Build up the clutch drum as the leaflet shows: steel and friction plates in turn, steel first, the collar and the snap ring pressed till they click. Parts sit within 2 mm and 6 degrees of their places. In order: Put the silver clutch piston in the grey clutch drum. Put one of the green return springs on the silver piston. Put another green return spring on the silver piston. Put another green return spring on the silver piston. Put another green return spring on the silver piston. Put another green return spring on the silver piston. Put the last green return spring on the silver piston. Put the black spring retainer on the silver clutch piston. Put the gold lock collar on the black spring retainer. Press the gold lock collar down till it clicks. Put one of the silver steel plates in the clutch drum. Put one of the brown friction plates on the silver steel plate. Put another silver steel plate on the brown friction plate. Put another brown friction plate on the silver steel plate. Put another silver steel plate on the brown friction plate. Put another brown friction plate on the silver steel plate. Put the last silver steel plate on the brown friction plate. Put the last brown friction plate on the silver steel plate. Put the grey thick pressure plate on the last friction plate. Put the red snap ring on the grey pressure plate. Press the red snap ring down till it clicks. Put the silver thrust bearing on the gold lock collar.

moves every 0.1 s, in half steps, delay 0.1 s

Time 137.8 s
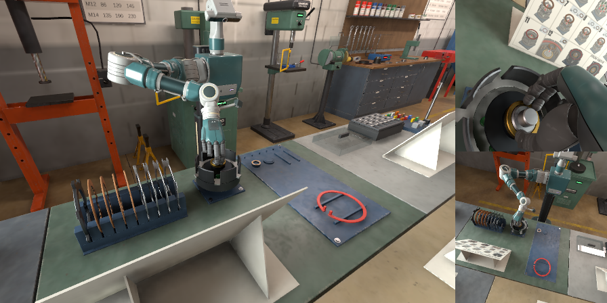C530 R496604418501600498518498402034t514521624i523570624m506570624r490540566l479539560e411536456

R499534504t501510499m501497500l501500497
Rt502511498i500497500r500500497l500500497
Rt502512498i500496500m500496500r499500497
R499532504l500500499
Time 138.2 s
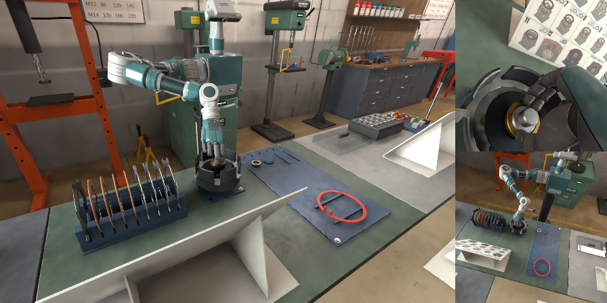C530 R496604418501600498518498402033t514522624i523571624m506569624r490540562l479539556e411536456

R499524504t501507499i500500501m500501500r499500500
R499514504t501497500i501507501m500509501r500500502l501500502e501494502
R499502504t501489500i501512501m500514501l500500503
R499494504t501487500i501513501m500514501r500500502
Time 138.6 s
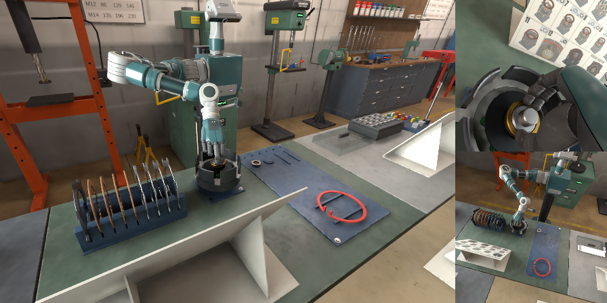C530 R496604419501600499518499402039t515520624i523573625m506575625r490540563l479539557e411535457

R501492502i501513500m500512500r500500502l500500502
R501492504t500496500i500504500m500504500r500500502
Ri499500500r500500502
Ri500499500m500498500
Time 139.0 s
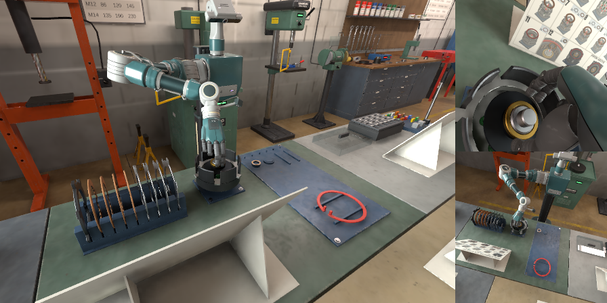C530 R496603419500600500518500402060t515510624i524585625m506585625r490540565l478539559e411534457

Ri500499500
Rm500499500
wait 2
R501514502
R501526502
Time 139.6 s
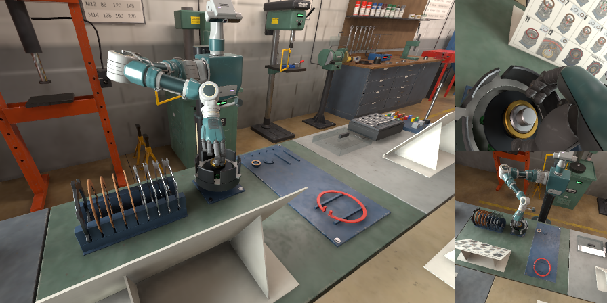C530 R495604419500600500518500402059t515510624i524584625m506584625r490540566l478539559e411535457

R501522502
hold
hold
hold
Rt500505500i500495500m500495500
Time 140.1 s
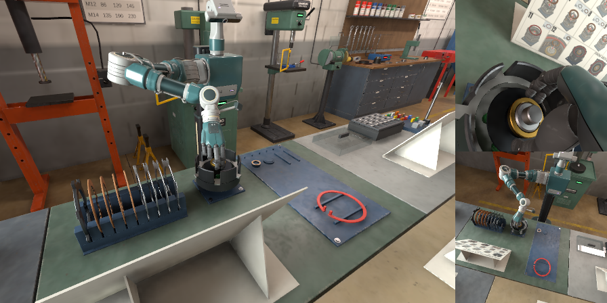C530 R495607418500600500518500402059t515510624i524584625m506584625r490540566l478539559e411536456

hold
Rt500505500i500495500m500495500
Rt500504500i500499500m501500500
Rt500504500i500498500m500498500
Rt501512499i499494499m500495499r500500498l501500498
Rt501519497i499490499m499490498r500500497
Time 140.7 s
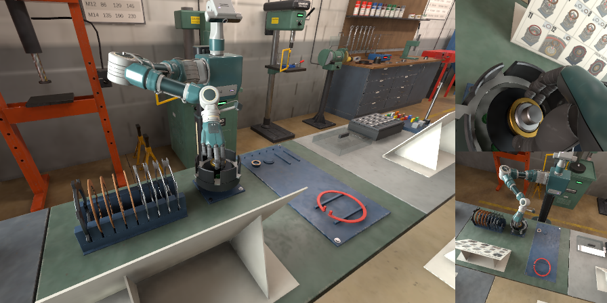C530 R495607418500600500518500402050t515515624i524580625m506580625r490540566l479539559e411536456

Rt501520497i499490499l501500497
Rt501520497i499489499m500489498r500500497
Rr500500497l501500497
Rt502520496i499489498
Rr500500497l500500498
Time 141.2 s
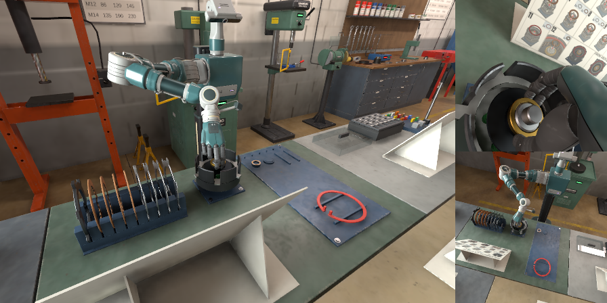C530 R495607418500600500518500402048t515515624i524578625m506578625r490540561l479539555e411536456

Rl500500498
hold
Ri499489499r500501498l500501498
R501496504
R501490504
R501488504r500501499l500501499
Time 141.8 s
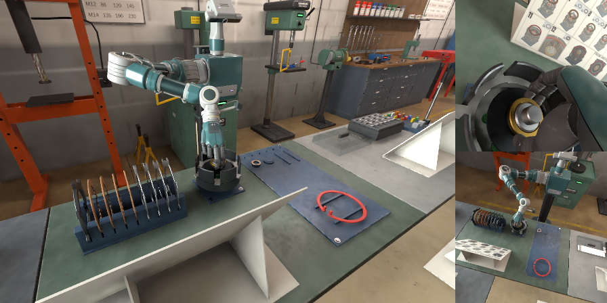C530 R495607418500600500518500402048t515516624i524579626m506579625r490541558l479540552e411536456

hold
hold
Rt500510499i499494500m500494499
Rt500499500i500499500m500499500
Ri500501500m500501500r500499500
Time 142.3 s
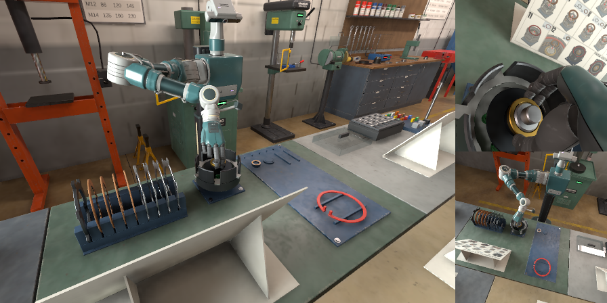C530 R495606418500600500518500402049t515515624i524579626m506579626r490541557l478541551e411535456

Rt500499500i500502500m500502500
Rt500498500i500503500m500503500
Rt500497500i500503500m500503500
Rt500494500i500505500m500505500r500500502l500500502
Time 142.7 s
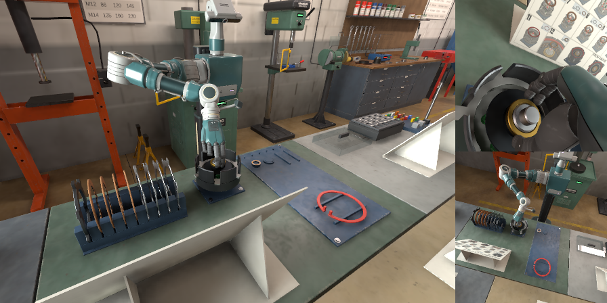C530 R495605418500600500518500402054t515513624i524582626m506582626r490540557l478541551e411535457

Rr500501505l500499503
R501500504r500500505l501497504
Rl501499505
Rr500500502
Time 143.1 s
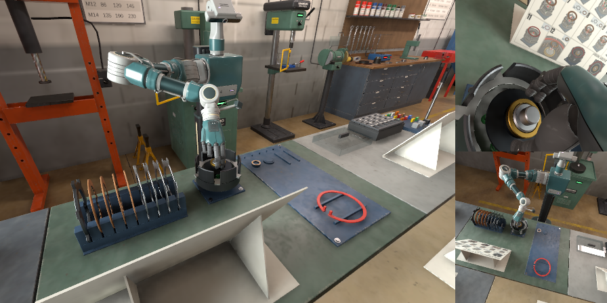C530 R495605419500600500518500402062t515508624i524586626m506586626r491540562l479539556e411535456

Rr500500502l500500503
R501488504l500500502
R501468504r499500502
R501444504r499500502l500500501
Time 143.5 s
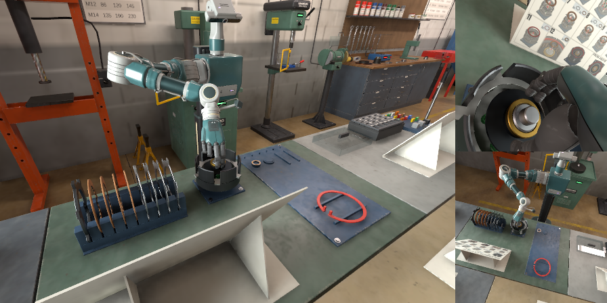C530 R495602419500600500518500402062t515508624i524586626m506586626r490541564l479539559e410535457

R501430502
R501438502r500500501
R501466502
hold
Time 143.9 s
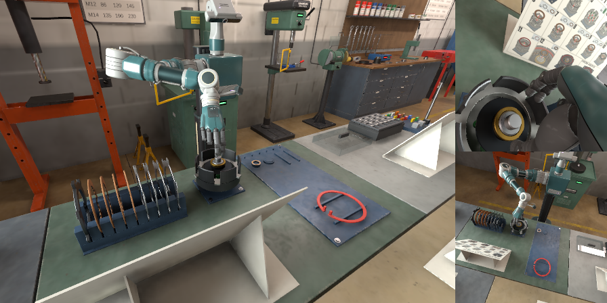C530 R495592419500600500518500402062t515508624i524586626m506586626r490540566l478539560e409532458

hold
B500499500
B498494500
B495485500
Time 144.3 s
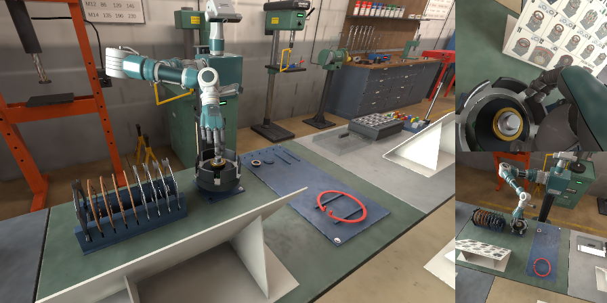C530 R495592418500600500518500402062t515508624i524586626m506586626r490540566l478539560e409532458

B491474501
B487465501
B484458501
B483454501
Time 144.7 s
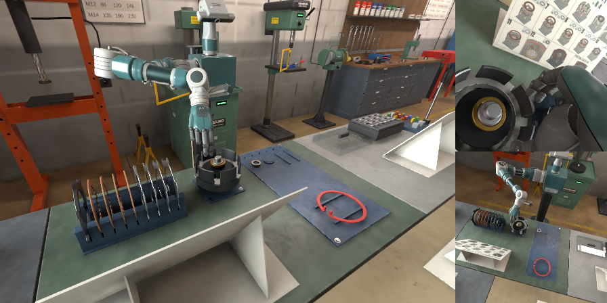C530 R481592416500600500518500402062t515508624i524586626m506586626r490540566l478539560e395532456

B484454501
B485458501
B487465501
B490473501
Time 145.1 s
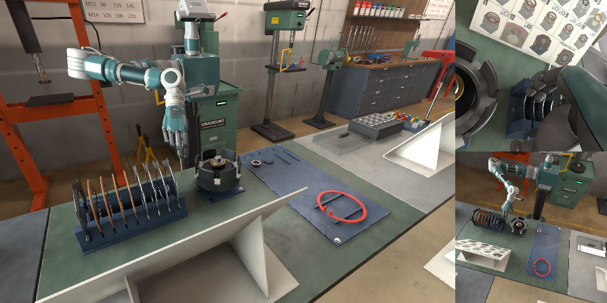C530 R463592412500600500519500402062t515508624i524586626m506586626r490540566l478539560e377532452

B494484501
hold
hold
hold
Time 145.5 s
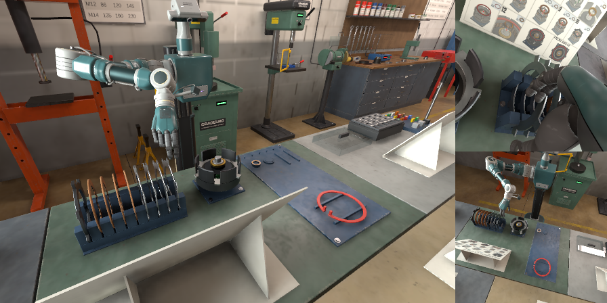C530 R460592412500600500519500402062t515508624i524586626m506586626r490540566l478539560e374531451

hold
hold
hold
hold
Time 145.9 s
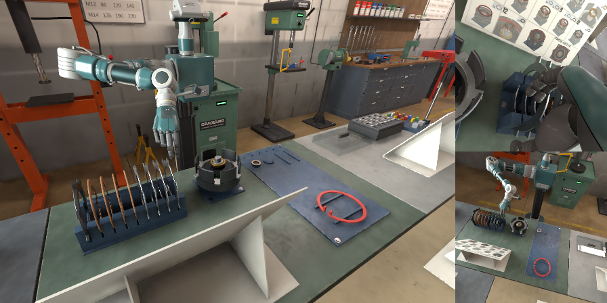C530 R460592412500600500519500402062t515508624i524586626m506586626r490540566l478539560e373532451

hold
hold
Rt500499500i499501500m500498499
Rt500494501i497507501m499485495
Rt500487500i494514499m499467477
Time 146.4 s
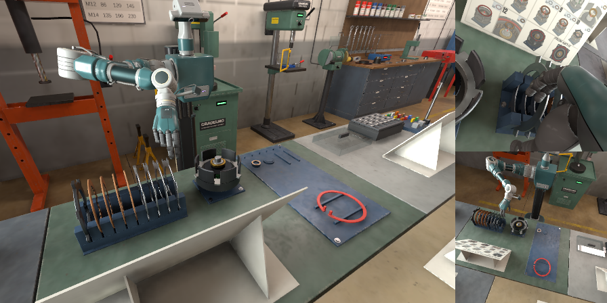C530 R460592412500600500519500402063t515506625i523588626m506582624r490540566l478539560e373532451

Rt500483499i494517498m500463460
Rt500486498i494513497m500475457
Ri498507498
Ri498501499
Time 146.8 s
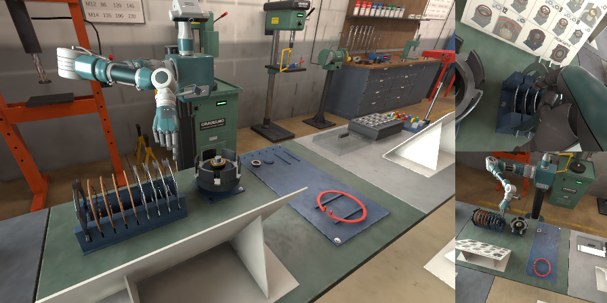C530 R460592412500600500519500402071t515489623i516606624m506544578r490540566l478539560e373532451

Ri499500500m501499496
hold
R497492505500508500500t500509501i499496500m500500499
R489482507500520500500t500511501i500489501
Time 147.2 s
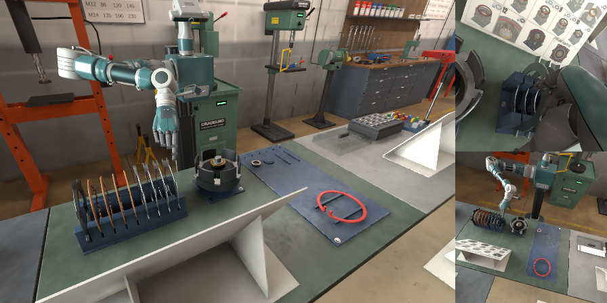C530 R460592412500600500519500402070t515488623i515605624m507543575r490540566l478539560e373532451

R487474507500528500500t500512501i500488501
R489474507500530500500t500512500i500488500
R493476504500532500500t500512500i500488500
R498476501500532500500t500512500i500488500
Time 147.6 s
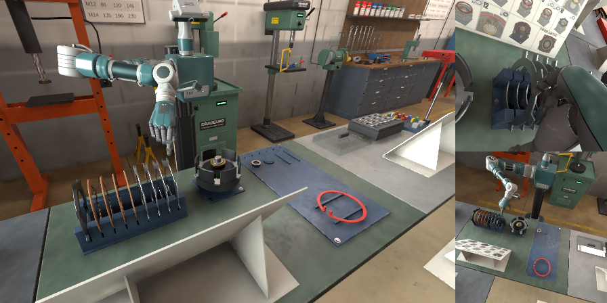C530 R457587413500600500496500400044t515506624i515587625m506544575r490540566l478539560e375529451

R504474499500534500500t500512500i500488500
R510472497501538502500t500511500i500488500
R513472495501538502500t500509500i500488500
R514476492500538500500t500509500i500488500e546472488
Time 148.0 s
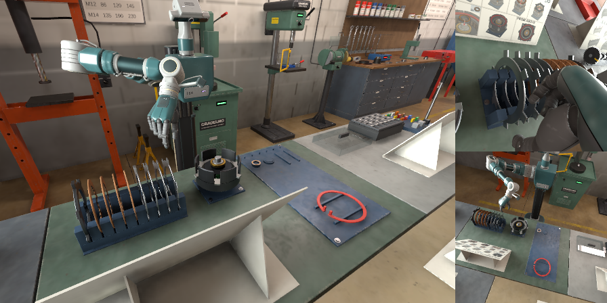C530 R458582412500600500474500403026t515518625i515574625m506544575r490540566l478539560e383524448

R512480489500536500500t500509500i500488500
R509484485498534501500t500510500i500495500
R508490481501534502500t500504500
R506494476500534500500t501511497i502487496m500500498r500500499l500500499
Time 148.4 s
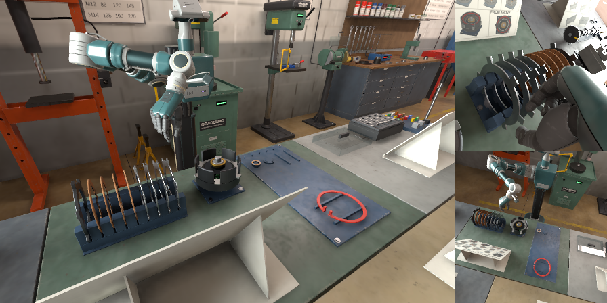C530 R460579408500600500448500415009t515529625i515563626m506544575r490540566l478539560e392521446

R503498470500534500500t500501500i500497500m500500499r500500501l501500500
R499504465500534500500t500505499i500496499r500500501
R496506462498536501500t501516495i502487495m500500498r500500498l500500498
R496508460498536501500t500499500i500502500m500500501r500499500l500500501
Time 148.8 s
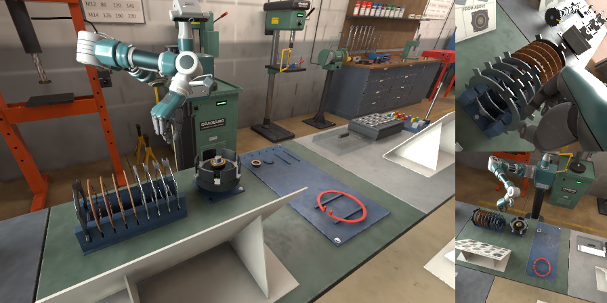C530 R460579401500600500431500428001t515534624i516557624m506544573r490540566l479539559e399521444

R496508460500534500500t501507498i501493498m500500499r500500499l500500499
R495510458500534500500t499494502i498509503m500500502r500500501l500500501
R496508468500526500500i499507502
R498504486498514501500r500500501
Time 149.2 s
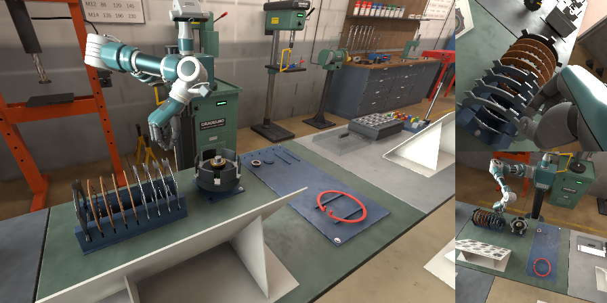C530 R459581392500600500415500447000t516537623i516555624m506544574r490540565l479539559e407523441

R500498500
hold
hold
R497516503
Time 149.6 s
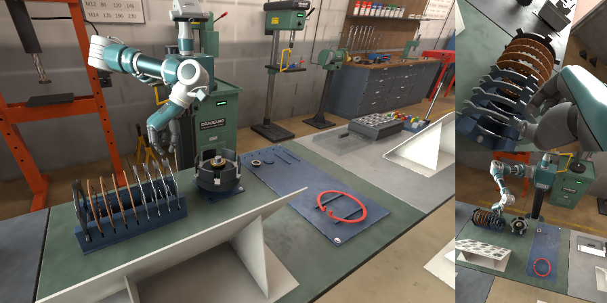C530 R459581391500600500414500450003t515534624i516560625m506544575r490540566l478539559e407523441

R495534503
R495546503
R499546504
R501538504
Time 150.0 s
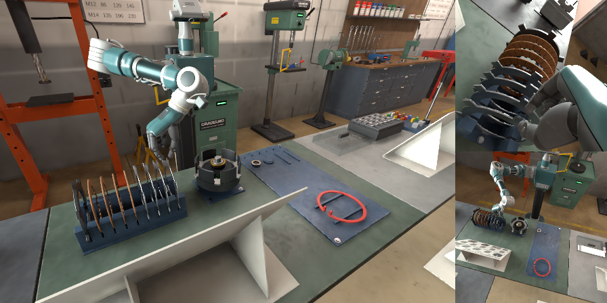C530 R458590391500600500414500450003t515534624i516560625m506544575r490540566l478539559e406526440

R501530504
hold
R499506502
hold
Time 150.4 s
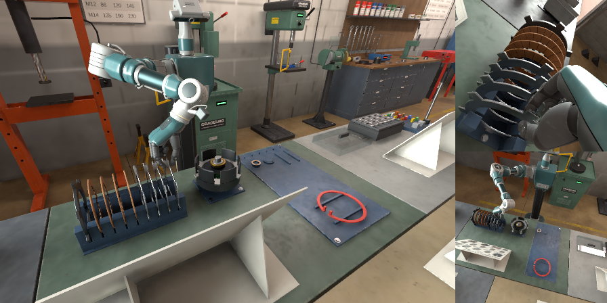C530 R458594391500600500414500449002t515534624i516558625m506544575r490540566l478539559e407528440

Ri499502501
Rt500502500i499500501
Rt500504500i500497500
Ri500495500
Rt500504500i501495500
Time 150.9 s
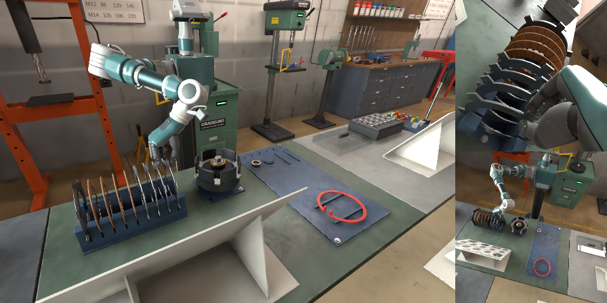C530 R458594391500600500414500450000t515537624i516556626m506544575r490540566l478539559e406528440

Rt500504500i500495500
Rt501500500i500497500
Rt501504499i501495498m500500499r500500499l501500499
Rt501508497i502491496m500500497r500500497l501500497
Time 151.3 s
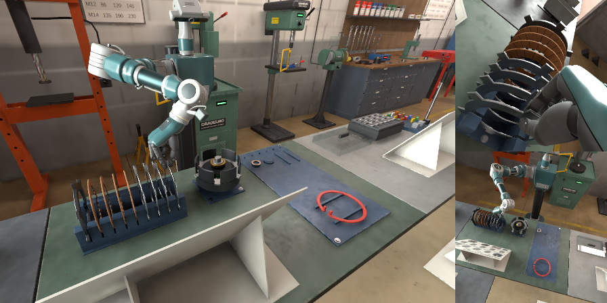C530 R458594391500600500414500450000t515537624i516553626m506544574r490540566l478539559e406528440

Rt501511496i502490495
R501498504m500500497r500500497
Rt500511496i501490496m500500497r500500497l501500498
Rm500500497l501501498
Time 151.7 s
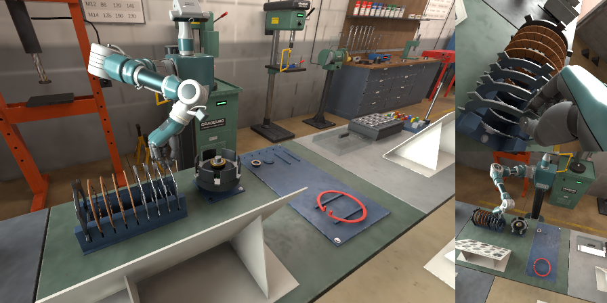C530 R458594391500600500414500450000t515539624i517552625m506544571r490540562l479539556e406528440

Rm500500497r500500497l501501498
Rt501510497i502489496m500500497r500500497l500500498
hold
R501496504m500500497r500501497l500500498
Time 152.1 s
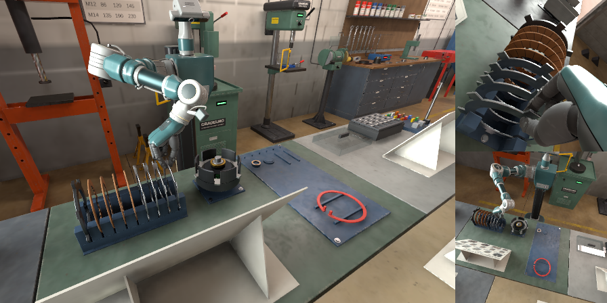C530 R458594391500600500414500450000t515539624i517552625m506544567r490540559l479539553e406528440

hold
Rm500500497
Rr499501499l500501499
hold
Rm500501499r500501499
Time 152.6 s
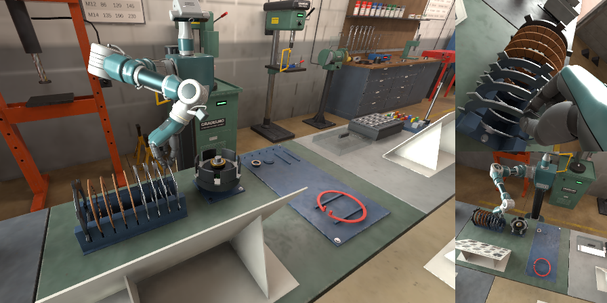C530 R458594391500600500414500450000t515539624i517552625m506544564r490541557l478541552e406528440

R501486504
R501470504e503486503
R501446504r500502499l500501499e502474508
R501424504
R501410504502500499500
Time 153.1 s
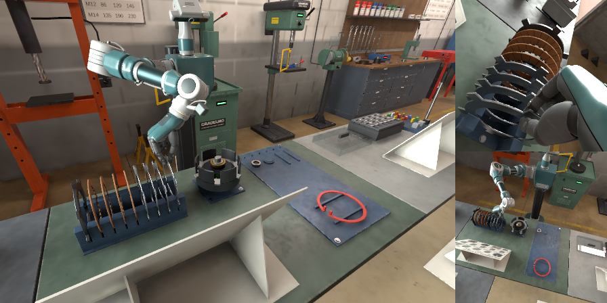C530 R458585391500600500414500450000t515539624i517552625m506545563r490543556l478542551e406524441

R501406504501500498500
R499414502506500490500
R496426501511500480500e483478513
R494438502514500476500e479476516
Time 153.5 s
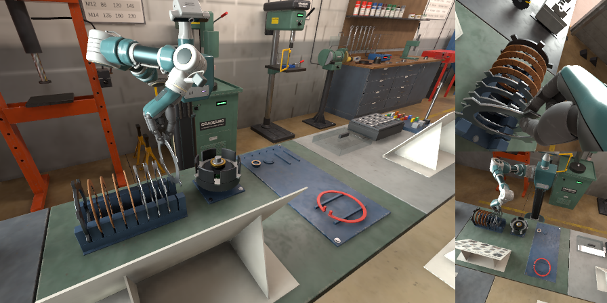C530 R458569391504600503414505450000t515539624i517552625m506545563r490543555l478542550e404518444

R497448503514500474500e481478513
R500456506512502474500e482488509
R502464508510506475500
R502474514508508475500
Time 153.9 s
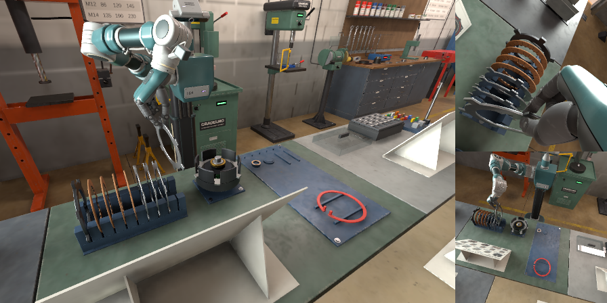C530 R458559392523597512416526452000t515539624i517552625m506545563r490543555l478542550e400515446

R501480520508512473500
R503486526507514471500
R506492531507518469500
R509500535506520467500
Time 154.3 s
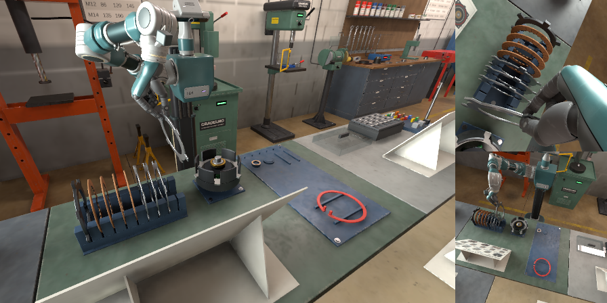C530 R459556395542590514419544461000t515539624i517552625m506545563r490543555l478542550e392517447

R510506537506522467500
R508508537505524470500
R508508537505522470500
R510508537505522472500
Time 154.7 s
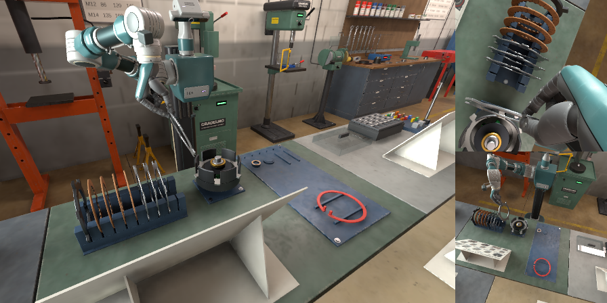C530 R462557403564576508427564478000t515539624i517552625m506545563r490543555l478542550e382522450

R509508535505520472500
R509508535503520472500
R509510535503520472500
R510510537504522474500
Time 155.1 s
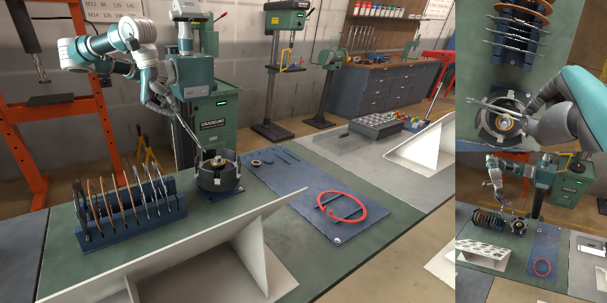C530 R464559409577564500436576488000t515539624i517552625m506545563r490543555l478542550e373528453

R510508537504522474500t502511496i501490497
R510510537503522472500
R512514538504522468500
R514518540502524468500
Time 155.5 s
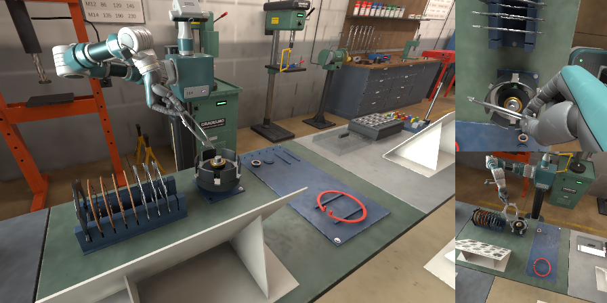C530 R467561416588546487454589501000t515539624i516554626m506545563r490543555l478542550e365534457

R516522537500522469500
R517526533499520471500
R517530527497518474500
R518536522496518476500
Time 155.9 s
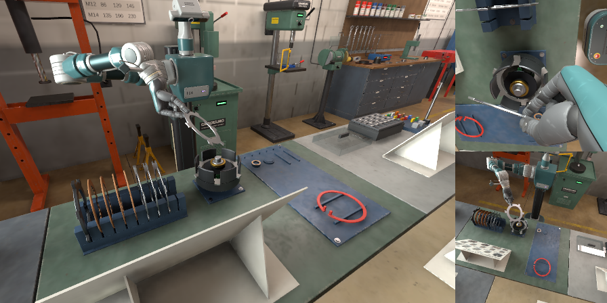C530 R470565421592530474471595506000t515539624i516554626m506545563r490543555l478542550e359540461

R522546519494518477500
R523554519490518476500
R527560518487518474500
R528562520487518474500
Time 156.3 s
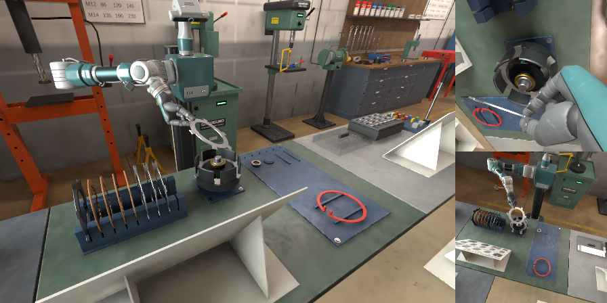C530 R475574424591513461488599504000t515539624i516554626m506545563r490543555l478542550e357545463

R528562520490518476500
R523550519491516480500
R516526512i502488495
R505506505
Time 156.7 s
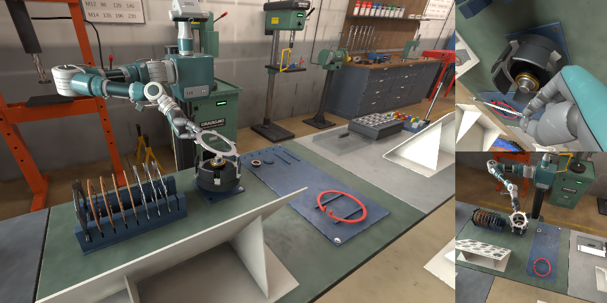C530 R480585427587496451503600498000t515539624i516554626m506545563r490543555l478542550e360548459

R501498502499500498500
hold
hold
R505516503506510490500
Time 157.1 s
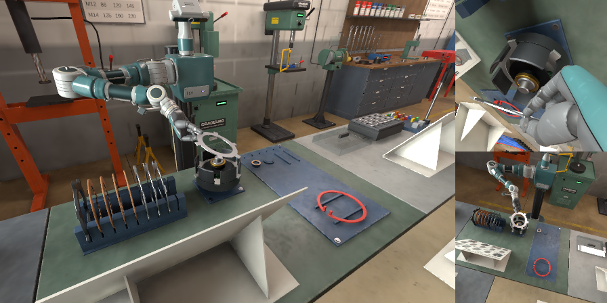C530 R480585427587495451504600498000t515539624i516554626m506545563r490543555l478542550e359549460

R508534506512520482500
R509544510515522479500
R506540509512518482500
R504536507507512488500
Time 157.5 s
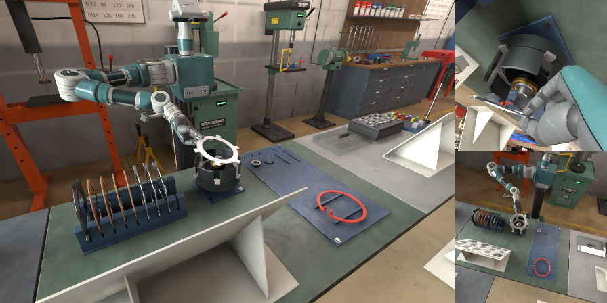C530 R481591427579491440515599505000t515539624i516554626m506545563r490543555l478542550e363553457

R502532506e501534502
R502530506e490552511
R497532505e487564520
R495530503e486566526
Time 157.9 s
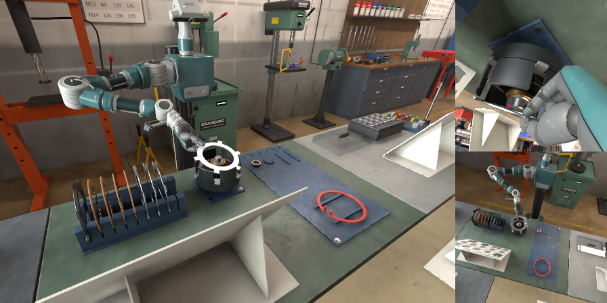C530 R481598428577490437519598507000t515539624i516554626m506545563r490543555l478542550e362562458

R495528503501500502500e488558526
R497526505504500509500e497532511
R499520504508500516500e509508496
R501512502512500524500e517498485
